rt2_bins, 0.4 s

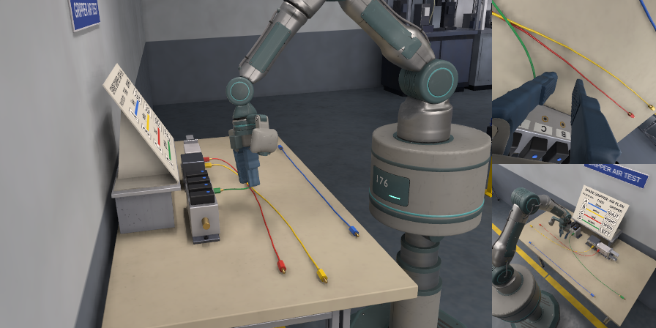R 573 -103 83, 0 20 -98, -4 98 20, 30. Base. Camera 1142 928 554, -44 -83 -33, -87 48 -4

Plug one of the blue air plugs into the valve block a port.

0 98 178 127 128 129 188 171 128 128 128
